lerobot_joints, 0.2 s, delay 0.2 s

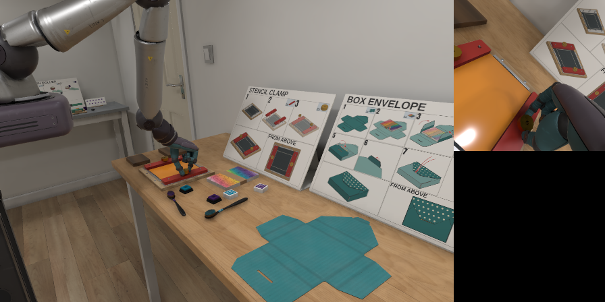R joints 28 70 26 119 5 -39 -40, 462 37 38, 0 1 -100, 98 19 0, 9, tips 8 29 124, 16 63 124, 7 44 65, -10 41 58, -21 40 52. Torso joints 829. Base. Camera 68 -863 419, 50 80 -32, 83 -55 -8
{"j1.pos": 27.6, "j2.pos": 70.4, "j3.pos": 25.9, "j4.pos": 119.2, "j5.pos": 4.6, "j6.pos": -39.0, "j7.pos": -40.3, "grip.pos": 10, "thumb_x.pos": 8.0, "thumb_y.pos": 29.2, "thumb_z.pos": 123.7, "index_x.pos": 15.9, "index_y.pos": 62.7, "index_z.pos": 124.2, "middle_x.pos": 6.6, "middle_y.pos": 44.0, "middle_z.pos": 65.1, "ring_x.pos": -9.6, "ring_y.pos": 40.7, "ring_z.pos": 58.0, "little_x.pos": -21.4, "little_y.pos": 40.4, "little_z.pos": 52.5, "t1.pos": 828.6, "forward.pos": 0.0, "left.pos": 0.0, "turn_left.pos": 0.0}

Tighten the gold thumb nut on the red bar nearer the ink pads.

{"j1.pos": 16.0, "j2.pos": 75.9, "j3.pos": 36.4, "j4.pos": 112.9, "j5.pos": 57.9, "j6.pos": -68.0, "j7.pos": -23.0, "grip.pos": 0, "thumb_x.pos": 22.3, "thumb_y.pos": 51.0, "thumb_z.pos": 116.4, "index_x.pos": 17.4, "index_y.pos": 50.6, "index_z.pos": 119.9, "middle_x.pos": 6.6, "middle_y.pos": 44.5, "middle_z.pos": 63.1, "ring_x.pos": -10.1, "ring_y.pos": 41.5, "ring_z.pos": 56.8, "little_x.pos": -21.2, "little_y.pos": 40.8, "little_z.pos": 51.7, "t1.pos": 829.6, "forward.pos": -0.1, "left.pos": 0.0, "turn_left.pos": 0.0}
